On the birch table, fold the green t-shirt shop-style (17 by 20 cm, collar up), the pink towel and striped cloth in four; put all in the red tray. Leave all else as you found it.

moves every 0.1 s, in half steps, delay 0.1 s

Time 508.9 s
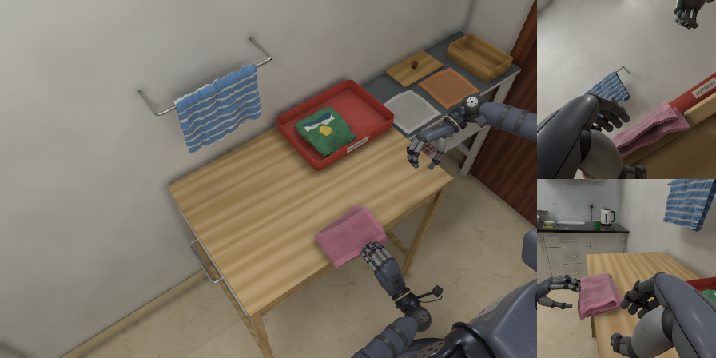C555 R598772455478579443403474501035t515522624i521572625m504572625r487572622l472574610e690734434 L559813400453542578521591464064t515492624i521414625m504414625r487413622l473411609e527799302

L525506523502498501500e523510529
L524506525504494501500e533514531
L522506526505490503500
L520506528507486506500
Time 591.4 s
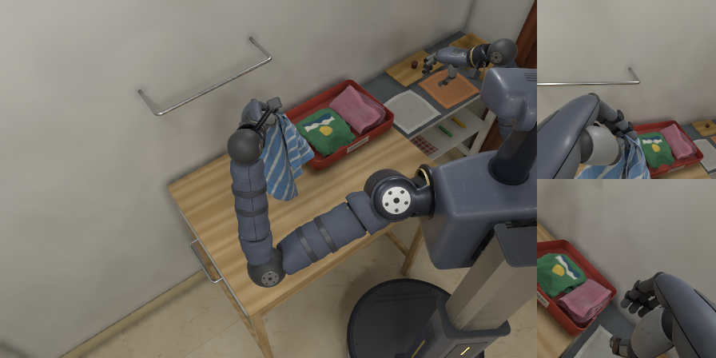C555 R608740514478596517425473560039t515519624i521574625m504574625r487575622l472577610e666764456 L490693435557567548557510419000t510448620i522446625m504440627r489455619l472448609e481734354

L505498535500502500500 B489500508
R498500499 L504500538502504501500 B488500509
R496500499500498500500 L504500538 B487500510
L504500540500502500500 B487500510
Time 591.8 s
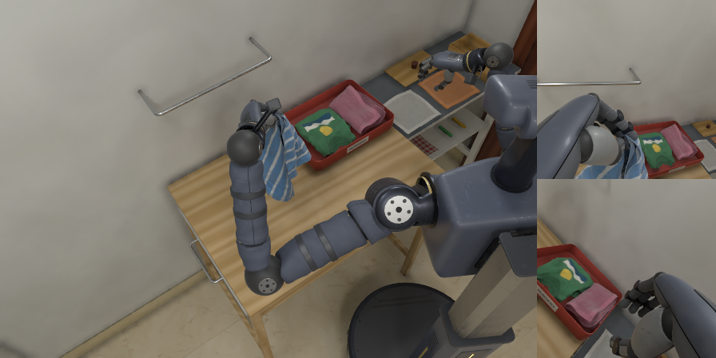C555 R604740509478596516423473557039t515519624i521574625m504574625r487575622l472577610e663764453 L490692435556567549558511419000t510448620i522446625m504440627r489455619l472448609e481731347

R498498499 L505500543500504500500 B486500510
L506500547500504500500e486482523 B485500510
R498500499 L508498550500504500500 B485500511
L508498550500504500500 B485500511
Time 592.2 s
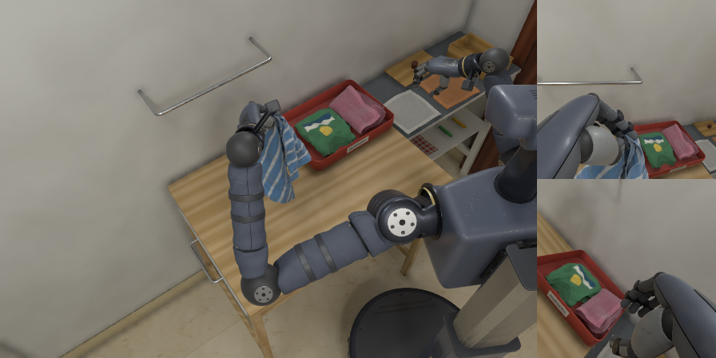C555 R600740503477596515421473555039t515519624i521574625m504574625r487575622l472577610e661764448 L489692434556567549558510419000t510448620i522446625m504440627r489455619l472448609e479727341

R498500499 L507500552500504500500 B484500512
L507500553502504499500 B483500512
R498500499 L507498553502504499500 B483500512
L509498554500504500500 B483500512
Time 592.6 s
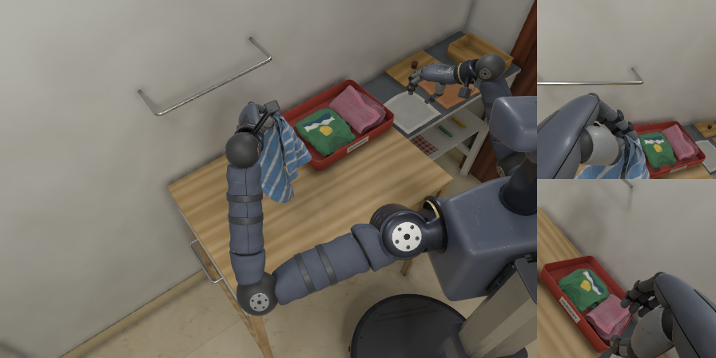C555 R594740494477596514419472551039t515519624i521574625m504574625r487575622l472577610e658764443 L489692434556566549558510419000t510448620i522446625m504440627r489455619l472448609e478721333

L508500558500504500500 B483500513
R500500500 L508500558500506500500 B483500513
L506500557 B483500513
L508500558500504500500 B482500514
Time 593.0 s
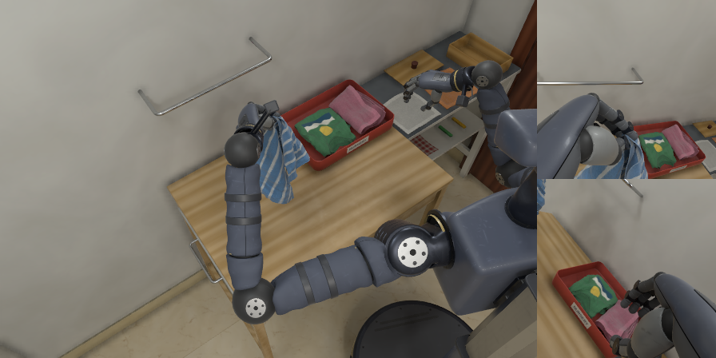C555 R590740486476596513417473548039t515519624i521574625m504574625r487575622l472577610e656764438 L488693434556567549559510420000t510448620i522446625m504440627r489455619l472448609e477714327

R498500499500498500500 L508500558500504500500 B482500514
L508498556502506501500 B483500514
L508500558502506501500 B483500514
R500500500 L507500560500504500500 B483500514
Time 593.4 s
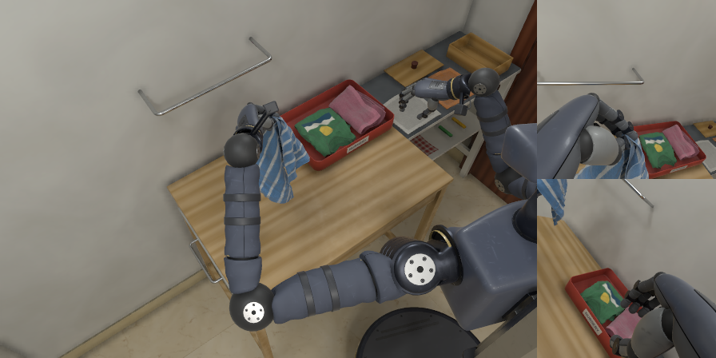C555 R586740479475596512415473544039t515519624i521574625m504574625r487575622l472577610e654763432 L488692433556567549558511419000t510448620i522446625m504440627r489455619l472448609e478708322

L508500558500504500500 B482500514
L509498554500504500500 B483500514
L509500552500504500500 B483500514
L509500554500504500500e496472538 B484500514
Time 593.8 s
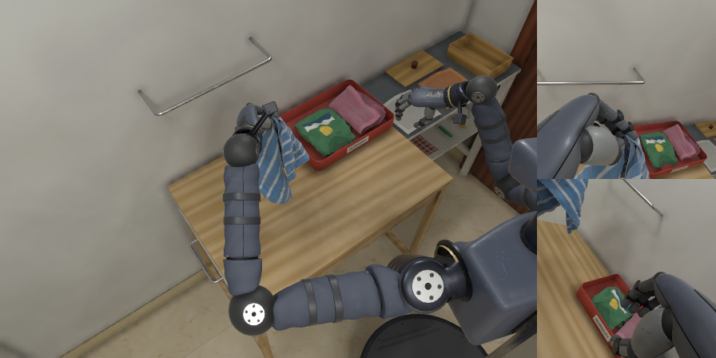C555 R582740470475596511413473541039t515519624i521574625m504574625r487575622l472577610e652763427 L488692433556567549559510420000t510448620i522446625m504440627r489455619l472448609e479702319

L508500556500506500500e497468543 B484500514
R501500502 L507496553 B485500513
R504500501 L507500552500504500500 B485500512
L508500550500504500500 B485500512
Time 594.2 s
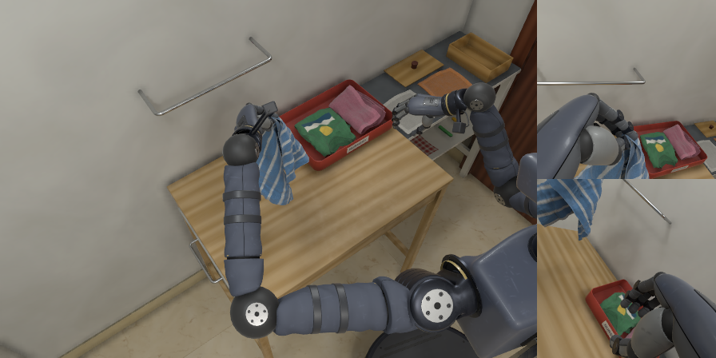C555 R579740462475596510411473537039t515519624i521574625m504574625r487575622l472577610e651763422 L488693433556567549559510420000t510448620i522446625m504440627r489455619l472448609e481697316

L508500548502504501500 B486500512
L509500546502504501500 B487500511
R502500501500502500500 L507500545501504498500 B488500511
R503500503 L507500543500504500500 B488500510
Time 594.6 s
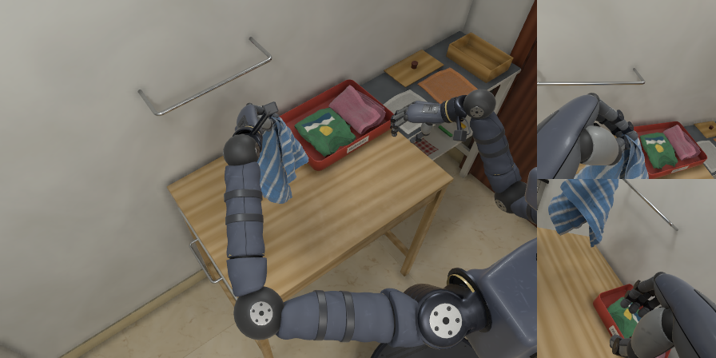C555 R577740456474596510410472535039t515519624i521574625m504574625r487575622l472577610e650764417 L488693433556566549559510420000t510448620i522446625m504440627r489455619l472448609e483693315

L506500539500504500500 B489500510
R504500501 L507498535 B489500509
L508498533500502500500 B490500509
R504500501 L508498533500504500500 B491500507
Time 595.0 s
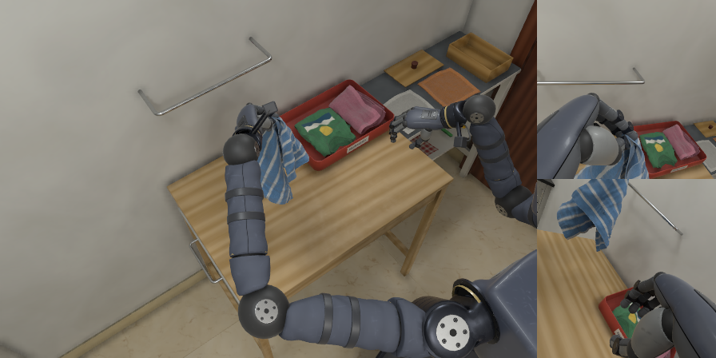C555 R576740450474596509410473533039t515519624i521574625m504574625r487575622l472577610e649764414 L488692433556567549559510420000t510448620i522446625m504440627r489455619l472448609e485691315

R504500501 L506500531e504490526 B493500506
R505500503500502500500 L507502529500502500500e504488524 B493500506
L506500524e504492518 B494500506
L504500518500502500500e503494519 B495500505
